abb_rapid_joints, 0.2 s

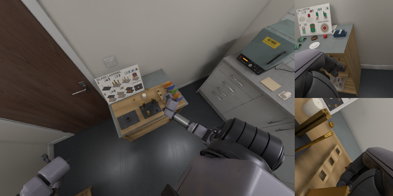R joints -17 19 92 -23 -52 32, 350 -487 979, -15 -39 -91, 94 -35 0, 15, tips 15 30 125, 22 60 126, 5 59 125, -11 40 63, -27 38 57. L joints 11 19 113 161 112 -82, 479 360 1159, 34 0 -94, 19 -98 7, 96, tips 15 12 123, 26 -105 124, 5 -106 125, -16 -106 122, -40 -102 103. Torso joints 728. Base. Camera 204 -46 1822, 32 -34 -88, -73 -69 0
T_ROB_R: MoveAbsJ [-17.0,19.0,92.1,-23.3,-52.2,32.5], vmax, fine, tool0;
T_ROB_R: g_MoveTo 14.7;
T_ROB_R: Set_thumb [14.9,29.9,124.6];
T_ROB_R: Set_index [21.6,59.7,125.5];
T_ROB_R: Set_middle [5.0,59.5,125.5];
T_ROB_R: Set_ring [-11.4,40.0,63.3];
T_ROB_R: Set_little [-27.2,37.9,56.8];
T_ROB_L: MoveAbsJ [10.9,18.8,113.3,161.2,112.0,-82.4], vmax, fine, tool0;
T_ROB_L: g_MoveTo 96.0;
T_ROB_L: Set_thumb [15.0,12.0,123.1];
T_ROB_L: Set_index [25.9,-105.4,124.4];
T_ROB_L: Set_middle [5.0,-106.2,125.3];
T_ROB_L: Set_ring [-16.1,-106.4,121.7];
T_ROB_L: Set_little [-39.7,-102.0,103.2];
Set_torso [727.6];
Set_base [0.0,0.0,0.0];

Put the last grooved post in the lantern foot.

T_ROB_R: MoveAbsJ [-18.5,20.8,97.9,-20.5,-55.7,30.1], vmax, fine, tool0;
T_ROB_R: g_MoveTo 0.3;
T_ROB_R: Set_thumb [16.9,51.3,117.0];
T_ROB_R: Set_index [20.5,47.6,121.5];
T_ROB_R: Set_middle [5.0,48.5,120.5];
T_ROB_R: Set_ring [-11.3,40.0,61.3];
T_ROB_R: Set_little [-27.1,37.9,54.9];
Set_base [0.1,0.0,0.0];
